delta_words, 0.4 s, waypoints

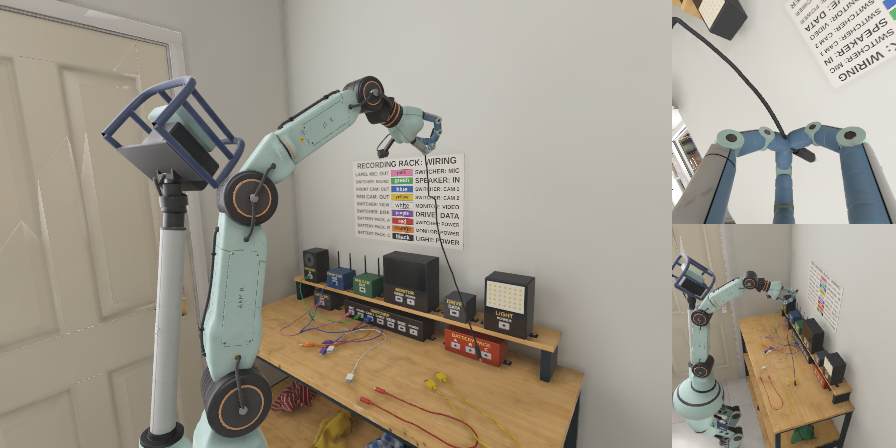R 262 -63 911, 77 41 49, 6 -81 58, 0, tips 0 -1 131, 10 7 131, -7 4 131. Base. Camera 628, -1 15 99, 100 5 0

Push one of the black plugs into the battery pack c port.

R left 1 away 1 open 1t500511491i485490488m513493488 B500470500
